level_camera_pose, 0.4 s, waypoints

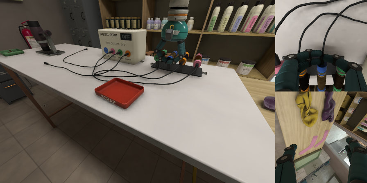R 482 -87 -68, 59 70 41, 9 -56 82, 126, tips 0 -75 146, 12 74 147, -12 74 147. L 129 144 414, 0 100 6, -85 -3 52, 3, tips 0 13 129, 12 -6 130, -12 -7 131. Base. Head 43 35. Camera 194, 0 58 82, 100 0 0
R621478233559570541509444582126t500500500i500500500m500500500 L532536354500600506415497552003t500500500i500500500m500500500 B500500500 E500500

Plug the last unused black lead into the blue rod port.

L533536356501600507415497552000t500485490i500511493m500514492
